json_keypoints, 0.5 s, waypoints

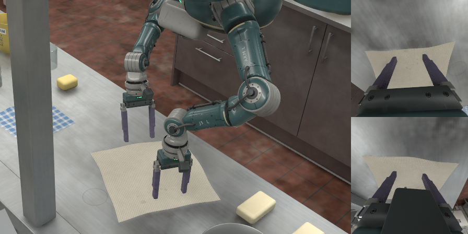R 226 97 54, -11 29 -95, -93 -36 0, 72. L 132 338 53, 0 0 -100, 93 36 0, 72. Camera 226 1473 1077, -6 -82 -56, -100 1 9
{"right": {"points": [239.2, 62.5, 168.6, 268.7, 113.5, 54.4, 182.8, 80.6, 54.5]}, "left": {"points": [132.2, 337.6, 173.2, 175.2, 353.9, 53.2, 89.2, 321.2, 53.2]}}

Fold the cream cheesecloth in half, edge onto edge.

{"right": {"points": [239.1, 50.6, 129.7, 269.3, 101.6, 15.6, 183.1, 69.4, 15.5]}, "left": {"points": [131.7, 335.4, 134.4, 174.8, 351.5, 14.4, 88.6, 319.4, 14.4]}}
